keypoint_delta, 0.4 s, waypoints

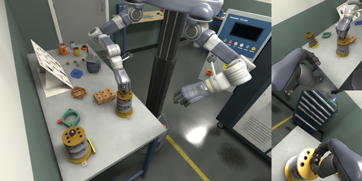R -21 596 677, 0 100 0, 55 0 -84, 18, tips 15 30 124, 24 64 125, 5 63 125, -10 41 63, -21 40 56. L 246 462 483, -8 94 33, 97 0 24, 28, tips 15 -25 125, 24 -68 126, 6 -69 126, -10 -40 66, -22 -39 60. Base. Camera 1613, 5 66 75, 100 -8 0

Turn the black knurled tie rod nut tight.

R502500501517499489482499510t503528489i498487496m500485494r500500496l500500497 L500500500505500501496500499t500500500i500500500m500500500r500500500l500500500 B500500500
